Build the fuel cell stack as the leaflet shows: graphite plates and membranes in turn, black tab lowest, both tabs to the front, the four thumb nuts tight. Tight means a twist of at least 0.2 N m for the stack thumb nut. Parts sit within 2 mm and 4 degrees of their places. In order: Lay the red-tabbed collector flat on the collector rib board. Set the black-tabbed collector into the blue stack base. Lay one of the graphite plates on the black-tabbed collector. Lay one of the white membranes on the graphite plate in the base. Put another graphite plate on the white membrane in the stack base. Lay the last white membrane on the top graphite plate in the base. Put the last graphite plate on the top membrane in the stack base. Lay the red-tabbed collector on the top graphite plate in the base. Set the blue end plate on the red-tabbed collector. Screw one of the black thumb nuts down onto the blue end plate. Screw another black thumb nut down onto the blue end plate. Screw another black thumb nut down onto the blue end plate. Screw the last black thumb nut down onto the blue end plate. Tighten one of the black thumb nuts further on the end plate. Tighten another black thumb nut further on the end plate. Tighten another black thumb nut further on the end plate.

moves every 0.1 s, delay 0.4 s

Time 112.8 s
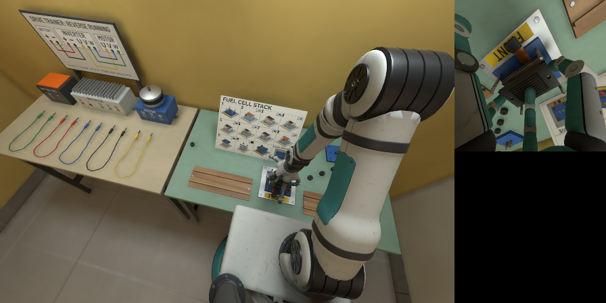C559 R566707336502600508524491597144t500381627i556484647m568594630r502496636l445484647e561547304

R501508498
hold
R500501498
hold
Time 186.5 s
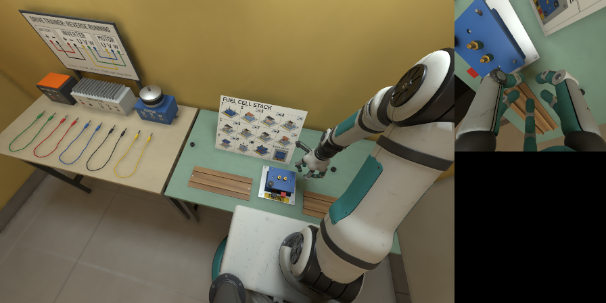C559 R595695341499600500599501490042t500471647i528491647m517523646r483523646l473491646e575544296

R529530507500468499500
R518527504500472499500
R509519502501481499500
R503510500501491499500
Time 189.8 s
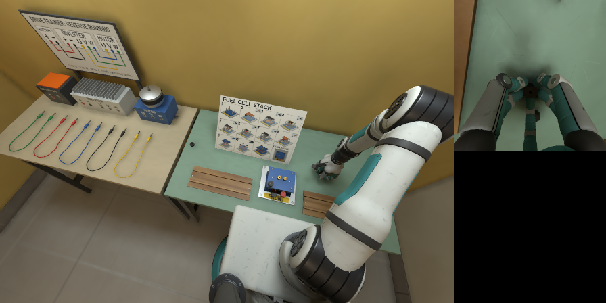C559 R625723350500600500566500575025t500480647i519494647m512517647r488517647l481494647e597570311

Rt500506497i491503495m495494496r505493495l509503495
Rt500504497i493502496m496496497r504495496l506502496
Rt500503498i494502497r503496497l505502497
R500497499500499500500t500504498i492502496m496495497r504494497l507503497
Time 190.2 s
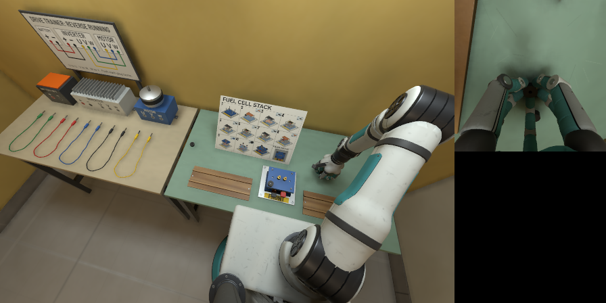C559 R625723350500600500566500575024t500481647i518494647m512516647r489516647l481494647e597570311

R500493499500498500500t500507497i489503494m494492495r506491495l510504495
R498482499500492500500t500509496i486504492m492489493r508489493l514505493
R496469499500481500500
R492459498500471500500t500508496i487504493m492491494l512505493
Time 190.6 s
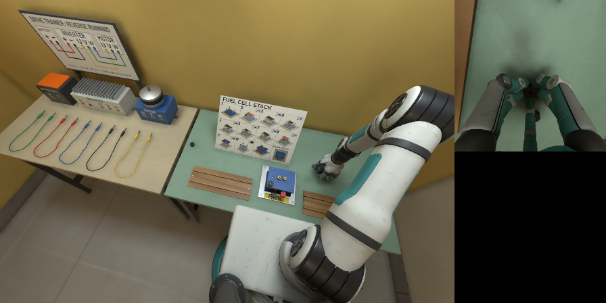C559 R625723349500600500566500575022t500481646i517494647m512516646r489515646l482494646e597570311

R488455497500464500500t500507497i488503494r507490494
R483457496500460500500m493492495r507491494l511505494
R479465495500459500500t500506497i489503494r507491495l510505494
R477476495500459500500i489502495m494493496r506492495l510505495
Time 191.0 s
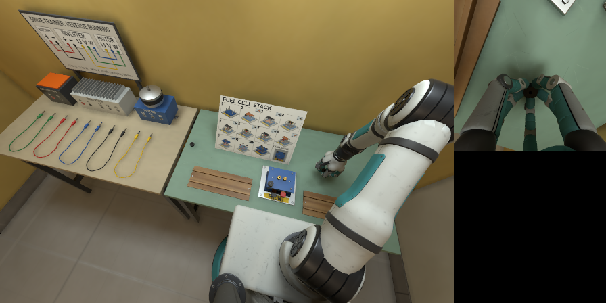C559 R624714349500600500550500587021t500482646i517495646m512515646r489515646l483494646e594565308

R476488495500459501500t500505497i490502495l509504495
R476496495500458501500i491502496m494494497r505493496l508504496
R476499495500458500500m494494496
R476500495500459500500i490502495r506492495l509504495
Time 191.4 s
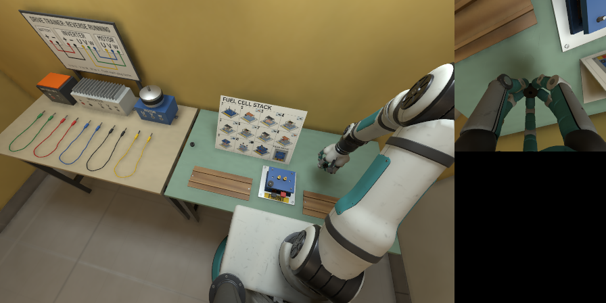C559 R616697348500600501493499600021t500482646i517495646m512516646r489515646l482494646e586551300

R476500494500459500500m493493495
R476499494500459500500
R476499495500459500500i489503495r506491495
R476499495500459500500t500506497l510504494
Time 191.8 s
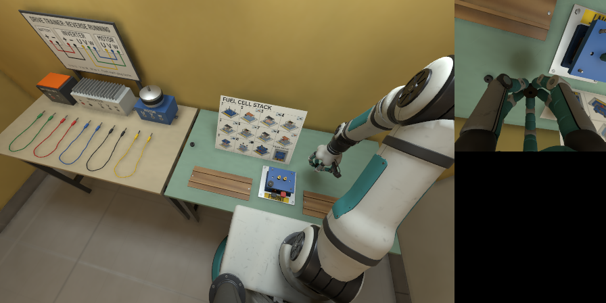C559 R606695346500600500436500577022t500482646i517494647m512516646r489515646l482494646e580547298

R476499494500459501500i489503494
R476499494500459501500
R476500494500459500500
R478499496501459500500
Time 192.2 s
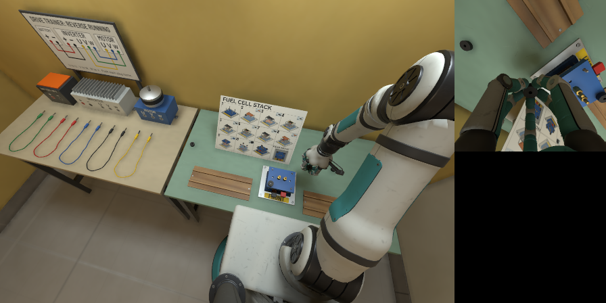C559 R597696345500600500406500533022t500482646i517494646m511516646r489515646l482494646e575545298

R482499496500459501500m493492495r507491494l510505494
R487499496500461501500
R491500497500466500500
R495500498501476500500i488503494l511506494
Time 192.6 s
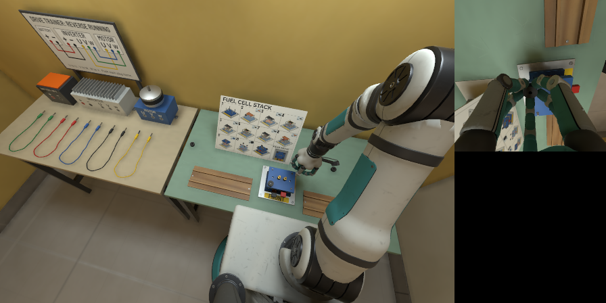C559 R585696342500600500406500465022t500482646i517495646m511516646r489515646l482494646e570543297

R498501498501488500500
R500501498
hold
R501500499
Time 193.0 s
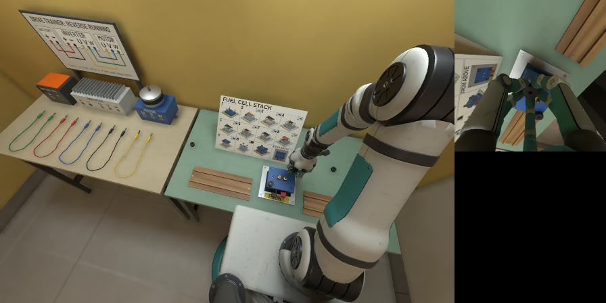C559 R580696342500600500437500422021t500482646i517495646m511516646r489515646l482494646e567542297

hold
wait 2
R501499499500499500500
hold
R501503500
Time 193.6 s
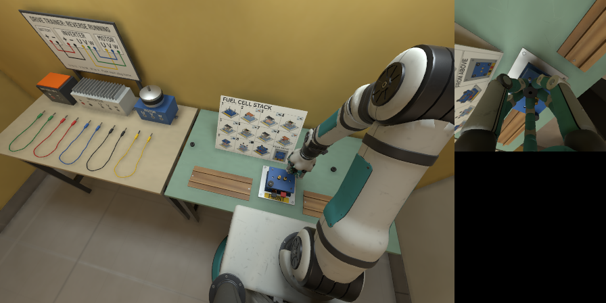C559 R579696341500600500442500419022t500482646i517495646m511516646r489515646l482494646e567543297

R501507500
R501509500i488502494m492492494
R501508499
R500507498
R500505498
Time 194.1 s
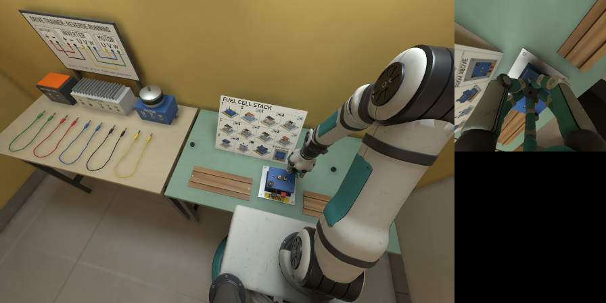C559 R580697342500600500443500418022t500482646i517495646m511516646r489515646l482494646e567543298

R500504499
R501504499t500507497r508490494
R501504499i488503493
R501504499
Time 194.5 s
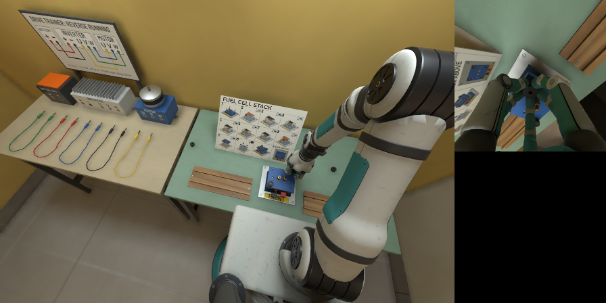C559 R580701342500600500443500418021t500482646i517494646m511516646r489515646l482494646e568545301

R500502499i488503494r507491494l510505495
hold
Rt500505497i490502495m493493495r507491495l509505495
Rr506492495
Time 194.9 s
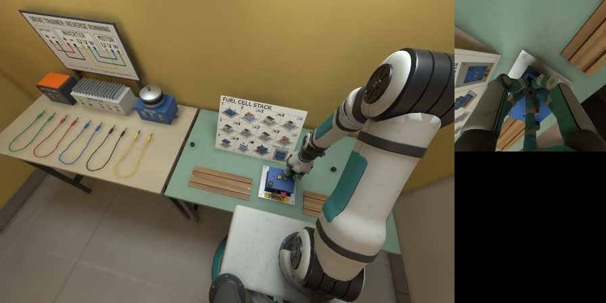C559 R580703342500600500443500418021t500482646i517494646m511516646r489515646l482494646e568547302

Rm493494496
hold
Rt500507497i488503494m492492495r507490494l511505494
R501500498m492491494
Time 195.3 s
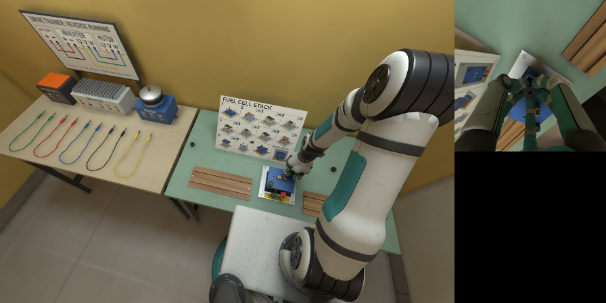C559 R580704342500600500443500418021t500482646i517494646m511516646r489515646l482494646e568547303

Rl512506494
R501499499m492492494r508490494l511506494
Rt500506497i489502494m492493495r507491494l510506495
Ri490502495l509505495
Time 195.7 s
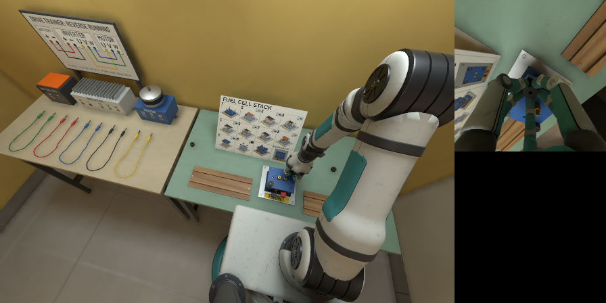C559 R580704342500600500443500418022t500482646i517494646m511516646r489515646l482494646e568547303

R501500499t500505498m493494496r506492495
R501503499i491502495m494494496l508505495
R501503499500512500500
R501502498500533500500t500504498i492501496r506493496l508505496
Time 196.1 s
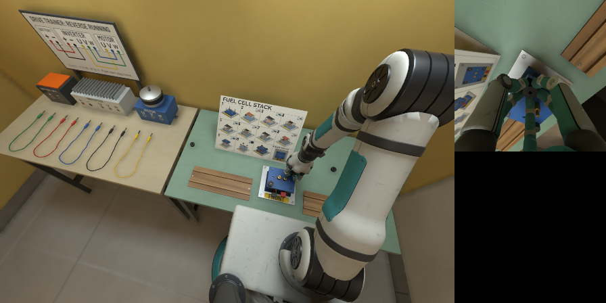C559 R580704342500600500443500418021t500482646i517494646m511516646r489515646l482494646e569547303

R501502498500547500500m494495496l508504496
R501501498500552500500
R501501499500553500500i492502496m494494496r506492495l509504496
R500502499500554500500t500505498i491502496m493493496r506491495
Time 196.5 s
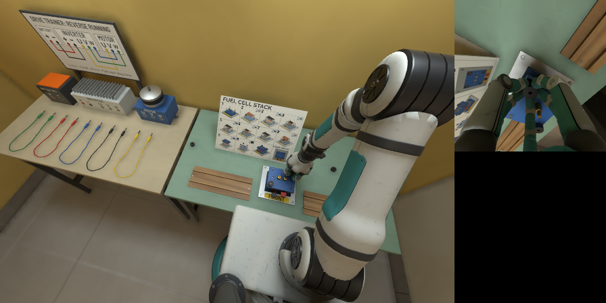C559 R580704342500600500432500426022t500482646i517494646m511516646r489515646l482495646e569548304

R501501499500554500500l509504495
R501501499500553501500
R501502499500553501500
R501501499500553500500t500504498i491502496m493494496r505492496l508503496
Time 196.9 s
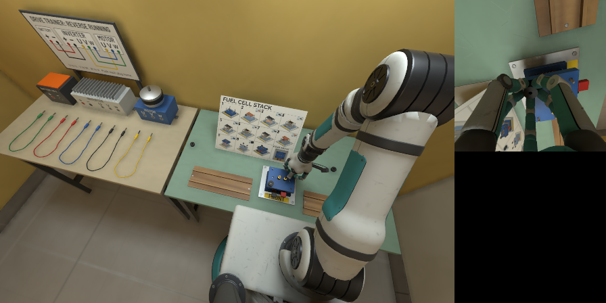C559 R580704342500600500400500493022t500482646i517494646m511516646r489516646l482495646e569548304

R501501499500553500500i492502496m493495496r504493496l507503497
R501501499500553500500t500503498l506503497
R501501499500553500500i493502496
R501501499500553500500i492502496r504492496l507503496
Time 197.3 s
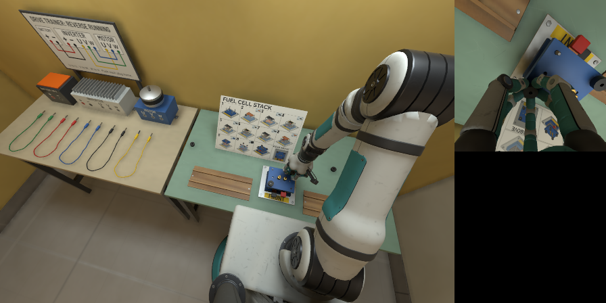C559 R580704342500600500424500566022t500482646i517494646m512516646r490516646l482495646e569548304

R501501499500553500500t500506497i490503495m492493495r505490495l509504495
R501501499500554500500t500508496i487504493m490491493r507489493l511505493
R502501499500554500500i486505493m490490493r507488493l512505494
R502501499500553500500t500509496i486505492l512506493
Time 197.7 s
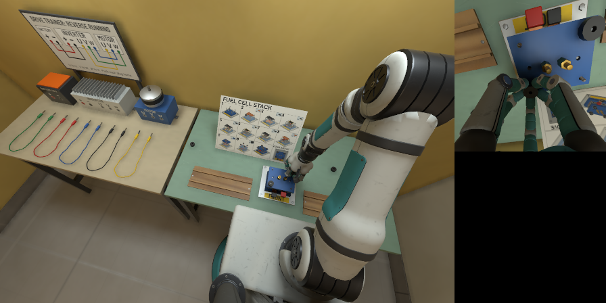C559 R580704342500600500483500598022t500482646i517494646m512516646r490515646l482495646e569548304

R501501499500553500500i485505492m489490493r508488493l513506493
R502501499500553500500
R502501499500553500500
R502501498500553500500t500508496i487505493m490492494r507489494l512506494
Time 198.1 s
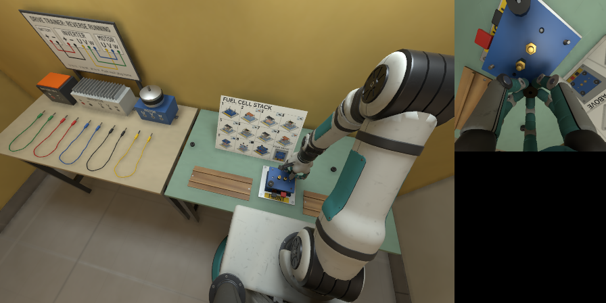C559 R580704342500600500557500582021t500482646i517494646m512515646r490515646l483494646e569548304

R502501498500553500500i488504494m491492494r507490494l511506494
R501501498500554500500t500507497i489504495m492493495r506491495l510506495
R501501498500554500500
R501501498500553500500t500506497i490504495m492494496l509505495
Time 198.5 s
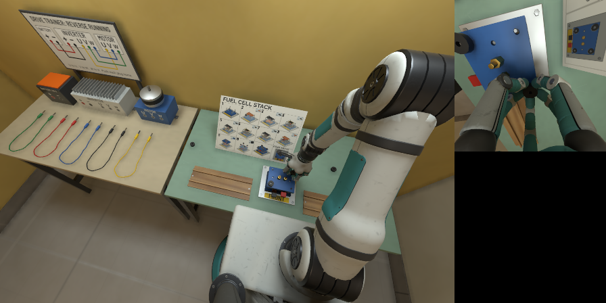C559 R580704342500600500598500518021t500482646i517494646m511515646r489514646l483494646e569548304

R501501498500553500500i491503495m493495496r505492495
R501501498500553500500i492503496r505493496l508505496
R501501498500553500500t500505498m494495497
R501501498500548500500
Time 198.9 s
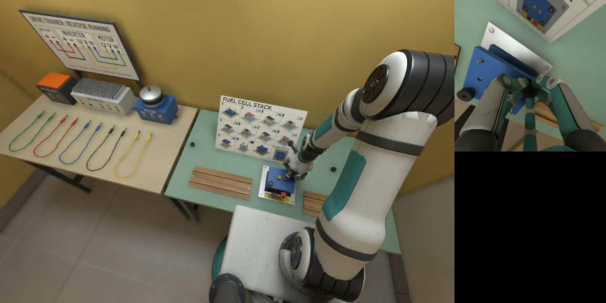C559 R580704342499600500576500436021t500482646i517494646m511515646r489514646l482494646e569548304

R501501498500530500500
hold
Ri493502496r504493496l507504496
Rt500504498i493502497m495496497r504494497
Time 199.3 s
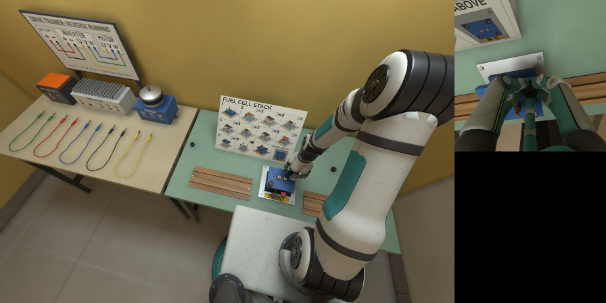C559 R580704342499600500510500401022t500482646i517494646m511516646r489515646l482494646e569548304

Rt500503499i496501498m496497498r503496498l504503498
R501499498t500501499i499500499m499499499r501499499l501501499
R501498498500499500500t500499500i501500500m500501500r500500499l499500500
R501497498500498500500r500501500
R501496498500493500500t500499500m500501500r500501500
R501495499500475500500i501500500m501501500r500501500l499500500
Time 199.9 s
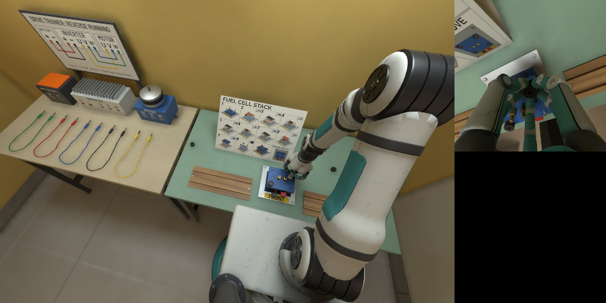C559 R580704342500600500493500400022t500482646i517494646m511516646r489515646l482494646e569548304

R501495499500458500500t500497500i503499500m502503500r498502500l497499500
R501496499500450500500t500494500i507497500m504505500r496505500l494498499
R500498499500448500500i506498500
R500500499501447500500l497499500
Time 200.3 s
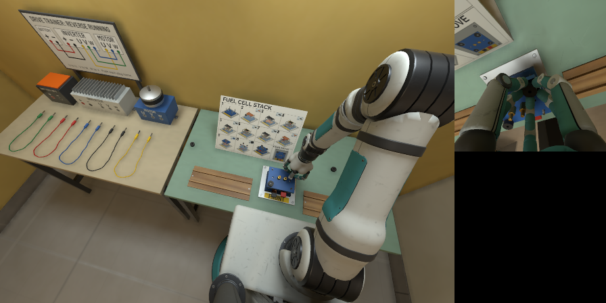C559 R580704342500600500496500400025t500480647i519494647m512517646r488516646l480493647e569547303

R501500499501448500500
R501499498500448500500
R500499498500448500500
R500500499500448500500
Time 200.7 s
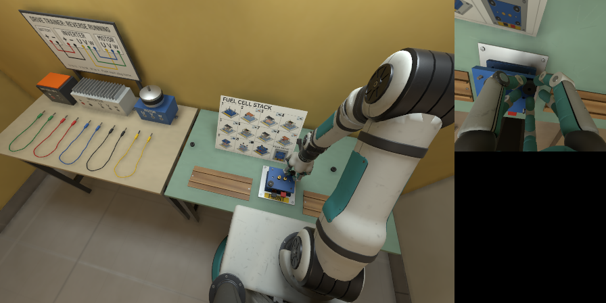C559 R580702342500600500562500422035t500474647i524492647m515521646r485520646l475492646e568546302

R501500499500448500500
R501499499500448500500
R500499499500448500500
R500499499500448500500
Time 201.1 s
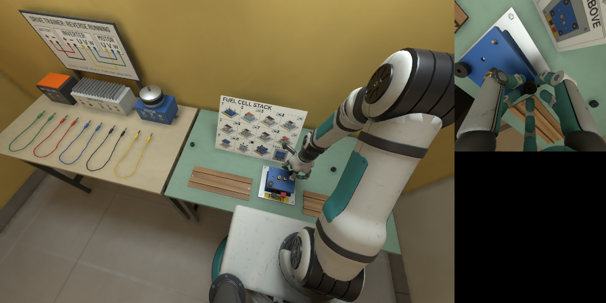C559 R580702342500600500599500488038t500473647i525492647m516522646r484522647l475491647e568546302

R501499499500448500500
R501499499500448500500
R500500499500448500500
R500500499500448500500
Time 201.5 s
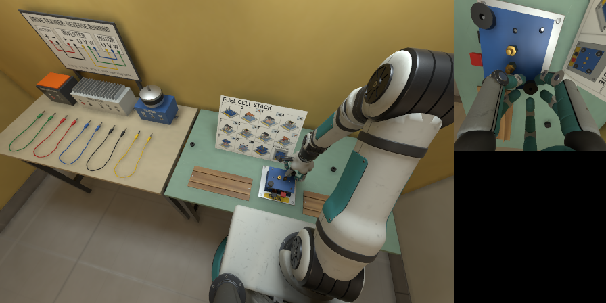C559 R580702342500600500579500561038t500473647i525492647m516522646r484522647l475491647e568546302

R501499499500448500500
R501499499500448501500
R500499498500447501500
R500500499501447500500
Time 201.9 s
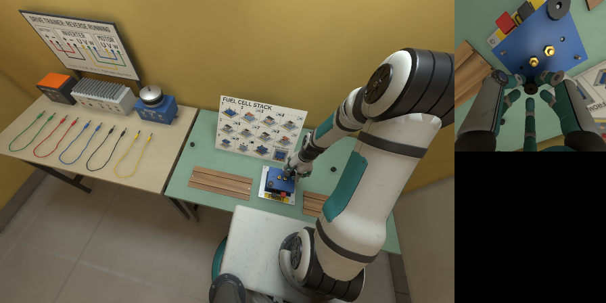C559 R580702342500600500524500597038t500473647i525492647m516522646r484522647l475491647e568546302

R501499499501448500500
R501499499500448500500
R501499499500448500500
R500500499500448500500
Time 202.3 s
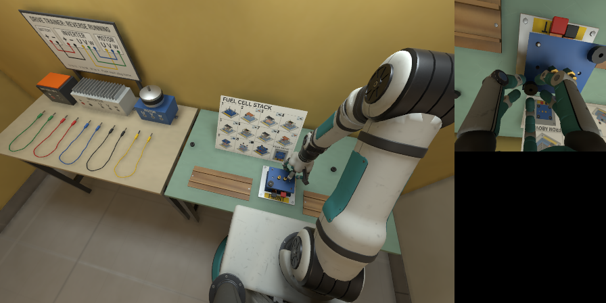C559 R580702342499600500440500580038t500473647i525492647m516522646r484522647l475491647e568546302

R500499499501448500500
R500499498501448500500
R501501499501448500500
R501504499500448500500
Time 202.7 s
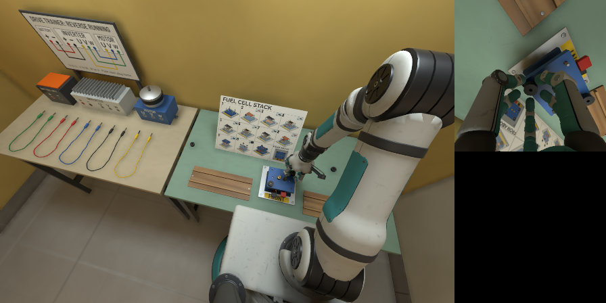C559 R580702342499600500401499515038t500473647i525492647m516522646r484522647l475491647e568546302

R501503499500463500500
R500501499500484500500
hold
hold
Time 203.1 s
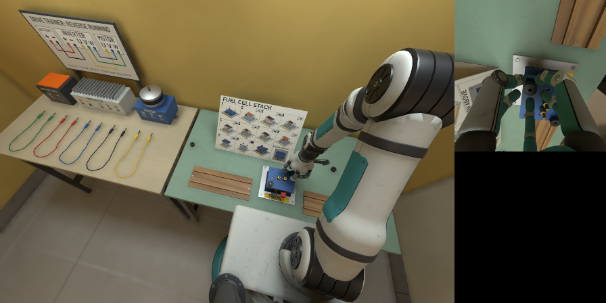C559 R580703342499600500419500442038t500473647i525492647m515522646r484522647l475491647e569547302

R501500499501501500500t500501500i499500500r501500500l500501500
R501501499t500505500i496501500m499497501r503497500l504502500
R500501498500502500500t500506500i495501500m498497501r503496500
Rt500506500i495502500m497496500r503496500l505501500
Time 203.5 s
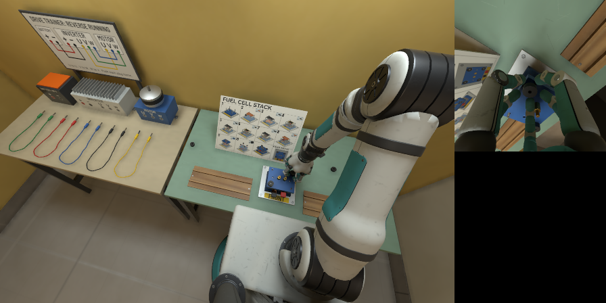C559 R580704342500600500442499418038t500473647i525492647m515522646r484522647l475491647e569547303

R501499499500503500500t500504500i495502500m496495500r503496500l505501500
R501500499500507500500t500503498i496501498m497496498r502497498l504501498
R501500499500524500500t500508495i489503494m493490494r507490494l511504494
R500500499500542500500t500509496i489504494m493490494r507490494l512504494
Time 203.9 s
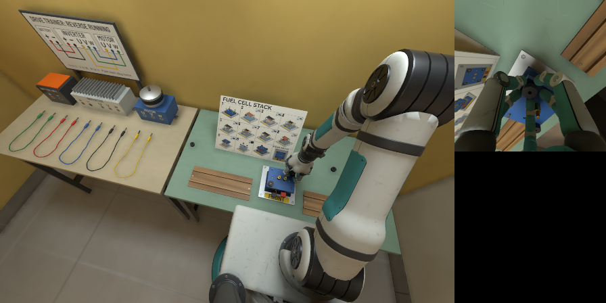C559 R580704342500600500441500419032t500477647i523493647m515520647r486520647l477493647e569548303

R501499499500550500500t500509496i489504494m493491494r507489494l513503493
R501499499500552500500t500513493i483506490m489486490r510484490l519504489
R501499499500552500500t500515492i481506488m487484488r511482488l521505488
R501499499500552500500t500513493i483505490m488486489r510483489l519504489
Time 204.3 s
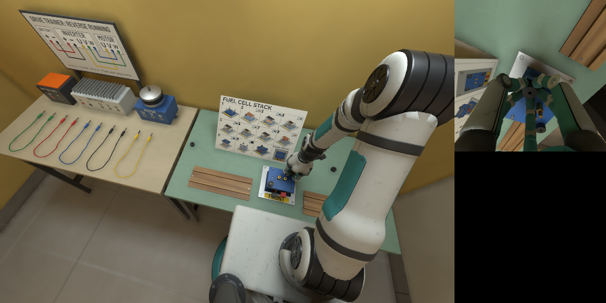C559 R580704342500600500434500425024t500481646i518494646m511516646r488517646l480494646e569548304

R501499499500552500500t500512493m488487490r509484490l518504490
R501499499500552500500t500511494i484504491m489487491r509485491l517504491
R501499499500552500500i485504491m489488491r508485491l516503491
R501499499500552500500r508486491
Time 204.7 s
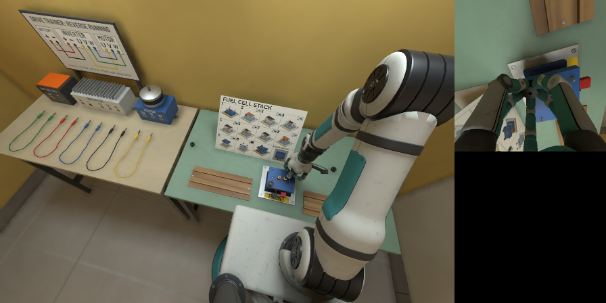C559 R580705342500600500400500499020t500483645i517495645m511514645r490516645l482495645e569548304

R501499499500552500500t500510495i486504492l515503492
R501499499500552500500m489489492
R502499499500552500500r507486492
R502499499500552500500r507487492
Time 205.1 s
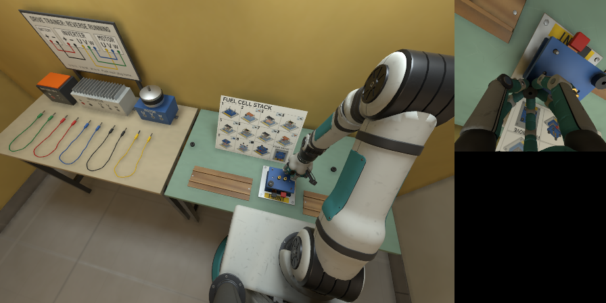C559 R580705342500600500428500569020t500483645i517495645m511514645r490516645l482495645e569548304

R502499499500552500500t500510495i487504493m489490492l514502493
R502499499501552500500r506488493
R502499499501552500500
R502499499500552501500t500509495i487503493m490491493l513503493
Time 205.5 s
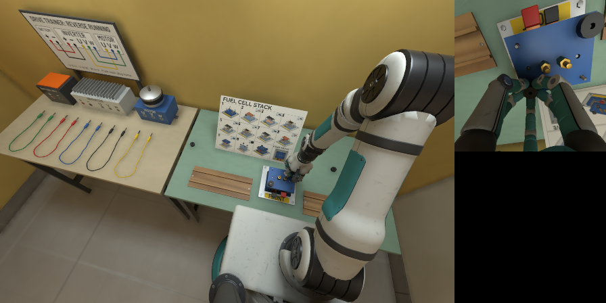C559 R580705342500600500496500600020t500483646i517495645m511514645r490516645l482495645e569548304

R502499499500553501500r506489494
R502499498500553500500i488503493
R502499498500552500500
R501499498500552500500
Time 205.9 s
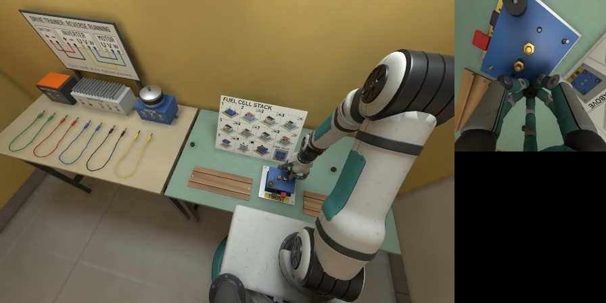C559 R580705342500600500567500574020t500482646i517495645m511514645r490515645l482494646e569548304

R501499498500552500500t500511494i487504493
R501499498500552500500
R501499498500552500500
R501499498500552500500i486504492m490491492r507488493l514504492
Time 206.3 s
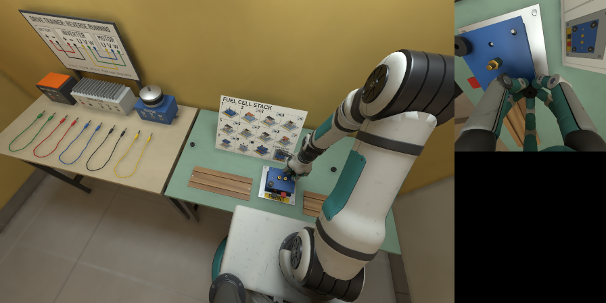C559 R580705342499600500600501506020t500482646i517494645m511514645r490515645l482494646e569548304

R501499498500552500500
R501499498500552500500
R501499498499552500500
R501499498499539500500t500512493m490490492r508488492l516504491
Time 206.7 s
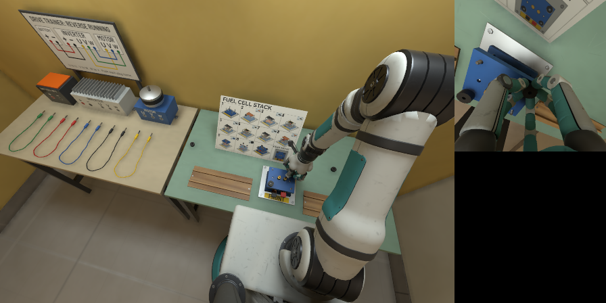C559 R580705342500600500575501434020t500482646i517494645m511514645r489515645l482494646e569548304

R501499499500518500500
hold
Rt500510495i488503494m491492494r507489494l514503493
Rt500509496i490502495m492493495r506491495l512502494
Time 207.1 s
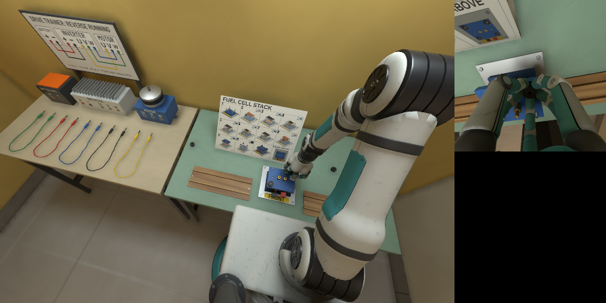C559 R580705342500600500508500400020t500482646i517494645m510514645r489515646l481494646e569548304

R501498498t500504498i495501498m496497498r503495498l506501498
R501498498500499500500t500500499i499500500m500499500r500500499l501500500
R501497499500498500500t500500499i500500499m500500499r500500499l500500499
R501496499500498500500t500500499i501500499m500501499r500501499l500500499
R500495499500485500500t500500499m500501499l500500499
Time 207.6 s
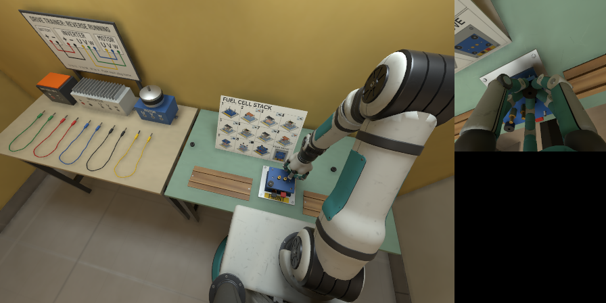C559 R580705342500600500492500400021t500482646i517494645m510515645r489515646l481494646e569548304

R500494498500465500500t500499500i501499500m501501500r500501500l499500500
R501495498500452500500t500494500i505498500m503504500r497504500l495499499
R501498499500448500500t500492500i507498500m504505501r496505500l495499500
R500499499501448500500t500493500i505498501
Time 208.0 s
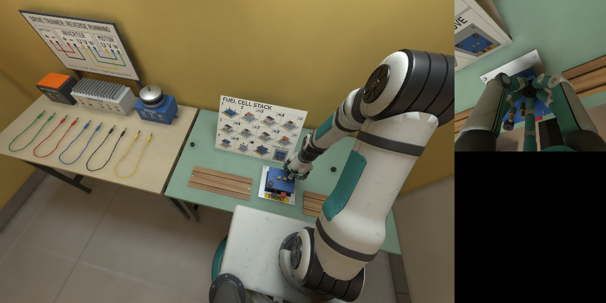C559 R580704342500600500497500400024t500480646i519494645m511516645r488517646l479493646e569548303

R500499499501448500500t500497501i503499501m502503501r498502501l498499501
R501499499500448500500t500500501m501502501
R501500498500448500500i501500501l498500501
R500500499500448500500
